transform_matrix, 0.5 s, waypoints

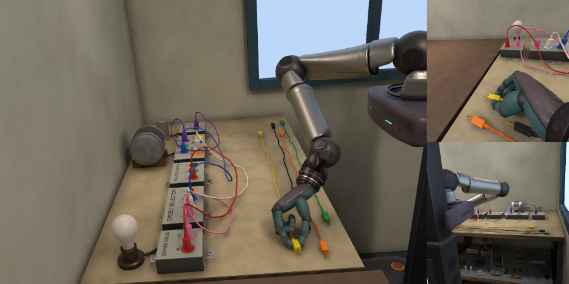R 435 281 13, -2 69 -72, 100 3 0, 1, tips 16 35 123, 16 58 124, 7 44 71, -9 40 63, -21 39 57. Base. Camera 600 985 580, 0 -92 -40, -100 3 -8
matrix: -0.024 0.999 -0.022 0.435 0.720 0.033 0.694 0.281 0.694 0.001 -0.720 0.013; gripper: 0.001; thumb: 0.016 0.035 0.123; index: 0.016 0.058 0.124; middle: 0.007 0.044 0.071; ring: -0.009 0.040 0.063; little: -0.021 0.039 0.057
base: 0.000 0.000 0.000

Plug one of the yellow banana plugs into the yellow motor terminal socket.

matrix: -0.075 0.997 -0.021 0.445 0.776 0.071 0.627 0.242 0.627 0.031 -0.779 0.052; gripper: 0.000; thumb: 0.016 0.045 0.121; index: 0.018 0.048 0.121; middle: 0.007 0.044 0.066; ring: -0.010 0.040 0.057; little: -0.021 0.039 0.053
